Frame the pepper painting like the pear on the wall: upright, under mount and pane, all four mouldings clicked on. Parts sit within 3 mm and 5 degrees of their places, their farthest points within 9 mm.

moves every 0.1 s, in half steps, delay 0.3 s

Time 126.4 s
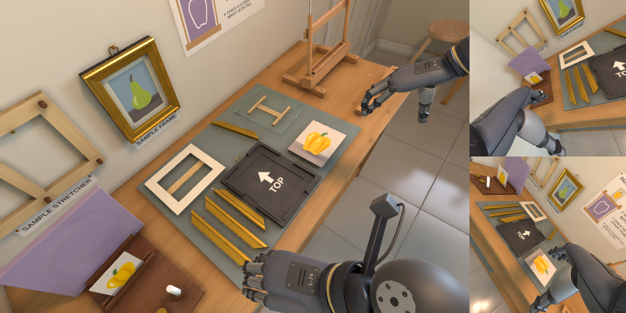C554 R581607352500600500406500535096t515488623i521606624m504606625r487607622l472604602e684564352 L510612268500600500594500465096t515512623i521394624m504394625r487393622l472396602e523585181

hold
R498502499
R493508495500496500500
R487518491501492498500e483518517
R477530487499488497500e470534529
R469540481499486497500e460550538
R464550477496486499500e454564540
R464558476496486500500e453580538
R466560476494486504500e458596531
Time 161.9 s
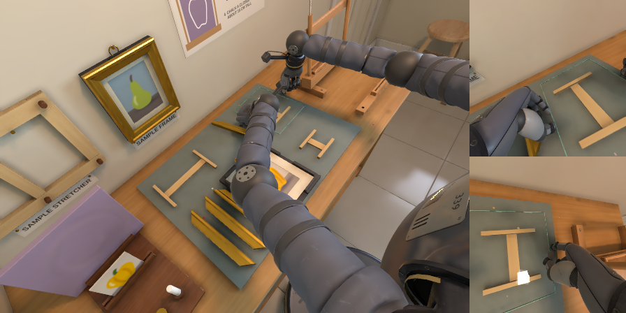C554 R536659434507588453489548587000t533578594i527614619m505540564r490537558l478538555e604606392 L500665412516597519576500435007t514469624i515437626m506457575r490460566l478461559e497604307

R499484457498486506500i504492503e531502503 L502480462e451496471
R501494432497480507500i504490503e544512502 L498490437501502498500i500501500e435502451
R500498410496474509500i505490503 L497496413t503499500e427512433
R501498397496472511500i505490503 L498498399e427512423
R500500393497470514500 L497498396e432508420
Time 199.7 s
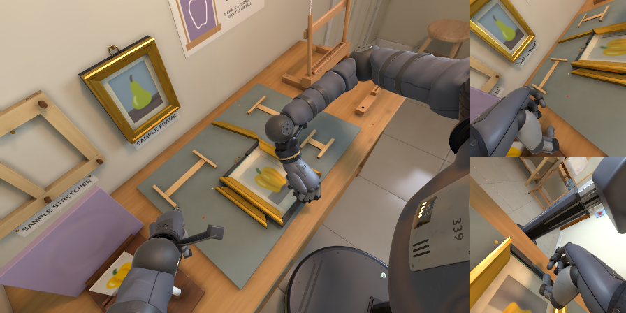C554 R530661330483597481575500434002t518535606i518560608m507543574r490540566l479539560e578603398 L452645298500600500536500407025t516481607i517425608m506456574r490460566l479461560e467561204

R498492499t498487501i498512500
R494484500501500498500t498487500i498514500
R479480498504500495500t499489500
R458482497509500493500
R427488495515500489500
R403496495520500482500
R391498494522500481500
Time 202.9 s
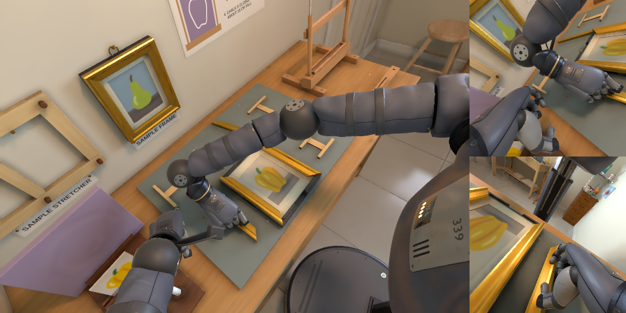C554 R480668319510599511576500434025t516519607i516575608m507543574r490540566l479539560e526602347 L452645298500600500536500407025t516481607i517425608m506456574r490460566l479461560e467561204

R503468503500502500500e500480522
R503476503499508502500t500499500
R501488503497522503500
R499496502493538506500
R499502502491554512500
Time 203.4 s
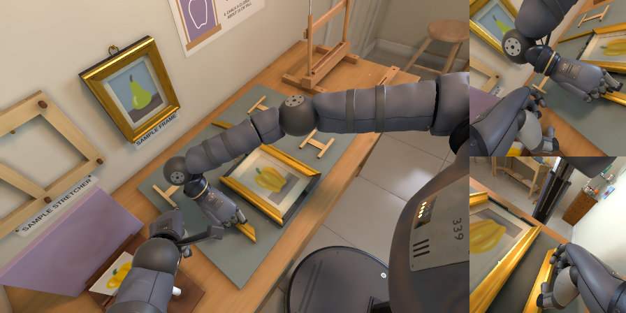C554 R480663319509599511575500434024t516520607i516575608m507543574r490540566l479539560e526598352 L452645298500600500536500407025t516481607i517425608m506456574r490460566l479461560e467561204

R500500504490564515500e557516591
R501500503492570516500
R502500501494570517500
R500502500497570518500
R500504500499570519500
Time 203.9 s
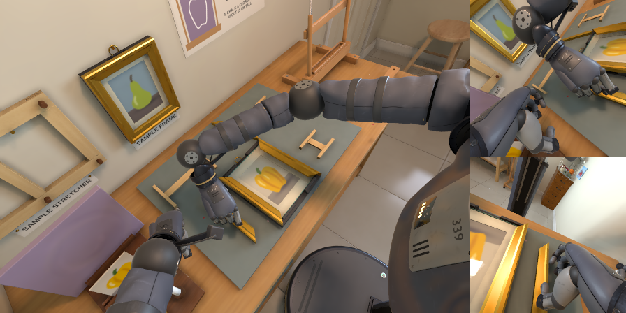C554 R479662320502600502539501408025t516519607i516575608m507543574r490540566l479539560e538602371 L452645298500600500536500407025t516481607i517425608m506456574r490460566l479461560e467561204

R501502498501570520500e555496551
R501502498502570518500
R500500496504568517500
R500502494505562515500
R500500496504548512500
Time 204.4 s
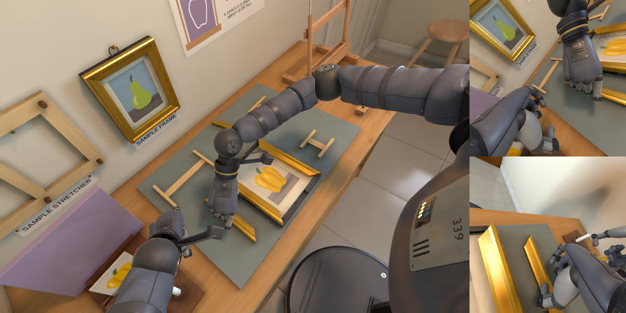C554 R479663320487599505474502403025t516519607i516575608m507543574r490540566l479539560e554603386 L452645298500600500536500407025t516481607i517425608m506456574r490460566l479461560e467561204

R498500499503532508500
R497500501503518503500
hold
hold
hold
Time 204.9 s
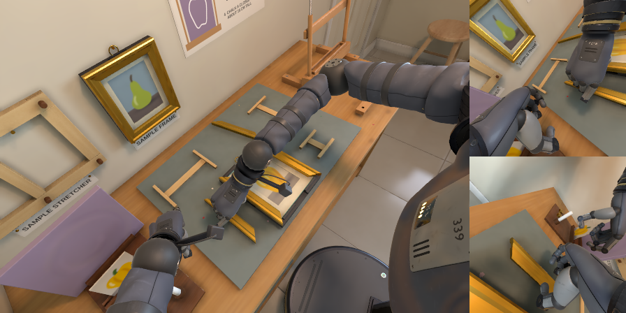C554 R478663319481597516435500424025t516519607i516575608m507543574r490540566l479539560e557605387 L453645298500600500536500407025t516481607i517425608m506456574r490460566l479461560e467561204

R500502500
R500506500
R500516500
R500526500
R500532500
R502532501
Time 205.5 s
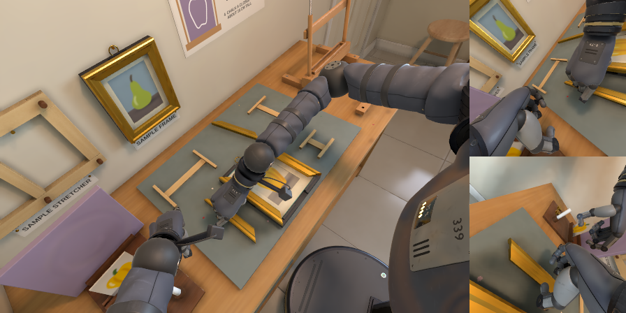C554 R478664319481597517434500425025t516519607i516575608m507543574r490540566l479539560e557606387 L453645298500600500536500407025t516481607i517425608m506456574r490460566l479461560e467561204

R502522501
R500510500t501504500i501496500
Rt501512500i501488500
Ri501488500
Ri501490500
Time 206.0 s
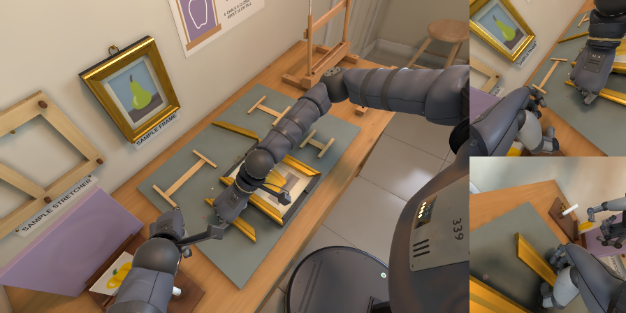C554 R478671320481597517434500425025t516519607i516575608m507543574r490540566l479539560e558609385 L452645298500600500536500407025t516481607i517425608m506456574r490460566l479461560e467561204

Rt499496499i500499499
Rt500497498i501497497m500500499r500500499l500500498
Rt500501497i501495496m500500497r500500497
Rl501500497
Rt501506499i501495499m500500497r500500497
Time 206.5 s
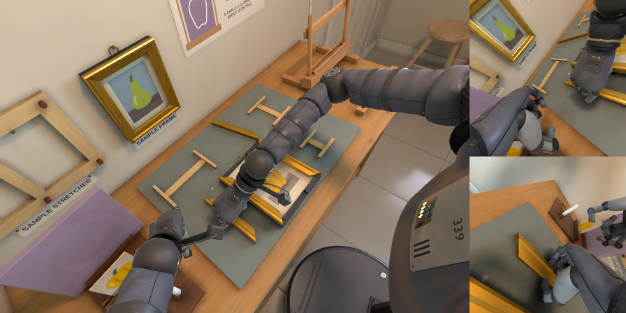C554 R478671320481597517434500425016t517524607i517566608m507543574r490540566l479539560e558609385 L453645298500600500536500407025t516481607i517425608m506456574r490460566l479461560e467561204

Ri501494499m500500497r500500497l501501498
R500498500m500500497r500500497l500500498
R500492500t500504498m500500497r500500497l500500498
R500482500i501493497m500500497r500500497l500500498
R501464498
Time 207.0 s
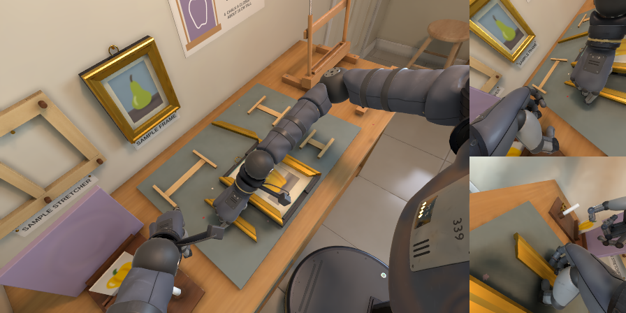C554 R478671320481597517434500424014t517525607i518566608m507543569r490540562l479540556e558609385 L453645298500600500536500407025t516481607i517425608m506456574r490460566l479461560e467561204

R503452499m500500497r500501498l500501498
R506454502500496500500
R512464502500488500500
R531478508500472500500m500501498r499501499l500501498e516466525
R553490512500454500500
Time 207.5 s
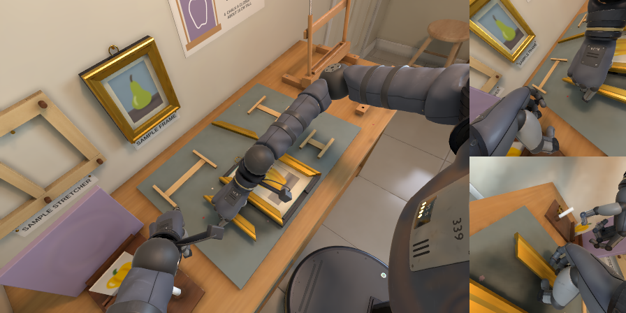C554 R478663320481597517435500424014t518525607i518566608m507543565r491540558l479541553e558605387 L452645298500600500536500407025t516481607i517425608m506456574r490460566l479461560e467561204

R571496517500440500500
R580500520500432500500m500501500r500501499
R583500519498428499500
R583500519499428497500
R583500517499426497500
